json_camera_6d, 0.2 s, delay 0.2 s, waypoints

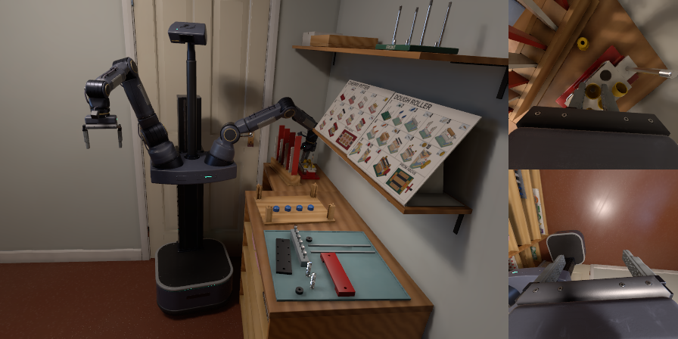R -613 -100 1288, -7 93 37, -95 5 -30, 110. L 327 -69 2058, -22 84 49, 67 -23 70, 29. Base. Camera 772, 7 -93 -37
{"right": {"position": [-0.613, -0.100, 1.288], "rotation": [0.294, 0.373, -0.880, -0.954, 0.051, -0.297], "gripper": 0.110}, "left": {"position": [0.327, -0.069, 2.058], "rotation": [-0.705, -0.488, 0.514, 0.673, -0.232, 0.702], "gripper": 0.029}, "base": [0.000, 0.000, 0.000]}

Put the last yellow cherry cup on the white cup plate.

{"right": {"position": [-0.613, -0.100, 1.288], "rotation": [0.294, 0.372, -0.880, -0.954, 0.052, -0.296], "gripper": 0.110}, "left": {"position": [0.327, -0.062, 2.056], "rotation": [-0.703, -0.479, 0.525, 0.678, -0.231, 0.697], "gripper": 0.025}, "base": [-0.001, 0.000, 0.000]}
